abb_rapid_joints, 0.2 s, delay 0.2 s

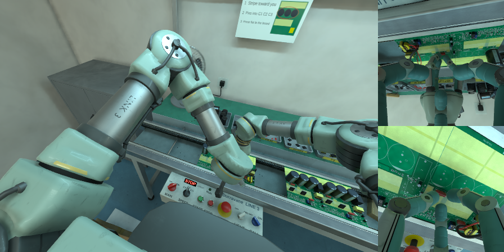R joints 91 7 -120 74 -99 71 -42, 545 8 100, 0 0 -100, -7 -100 0, 13, tips 0 -12 147, 15 9 147, -12 7 147. L joints 111 2 -129 127 -149 77 -134, 444 24 191, 52 -9 -85, -27 92 -27, 36, tips 0 26 132, 22 -12 132, -22 -13 133. Torso joints 371. Base. Head 22 42. Camera 104 75 685, 68 26 -68, 38 -93 3
T_ROB_R: MoveAbsJ [91.4,7.1,-119.7,74.3,-98.8,71.0,-41.8], vmax, fine, tool0;
T_ROB_R: g_MoveTo 12.6;
T_ROB_R: Set_thumb [0.0,-11.5,147.0];
T_ROB_R: Set_index [15.4,9.2,147.3];
T_ROB_R: Set_middle [-11.6,6.8,147.2];
T_ROB_L: MoveAbsJ [110.8,1.5,-128.5,126.6,-148.9,76.9,-133.6], vmax, fine, tool0;
T_ROB_L: g_MoveTo 35.6;
T_ROB_L: Set_thumb [0.0,26.0,132.5];
T_ROB_L: Set_index [22.5,-12.4,132.5];
T_ROB_L: Set_middle [-22.1,-13.0,132.9];
Set_torso [371.1];
Set_base [0.0,0.0,0.0];
Set_head [22.1,42.1];

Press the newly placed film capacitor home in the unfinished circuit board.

T_ROB_R: MoveAbsJ [91.3,7.1,-119.7,74.2,-98.7,70.9,-41.9], vmax, fine, tool0;
T_ROB_R: g_MoveTo 0.0;
T_ROB_R: Set_thumb [0.0,-4.3,146.4];
T_ROB_R: Set_index [7.1,4.1,147.0];
T_ROB_R: Set_middle [-5.2,3.0,146.6];
T_ROB_L: Set_thumb [0.0,26.1,132.5];
T_ROB_L: Set_index [22.7,-12.5,132.6];
T_ROB_L: Set_middle [-21.8,-13.2,132.9];
Set_base [-0.1,-0.2,0.0];
Set_head [22.0,42.1];
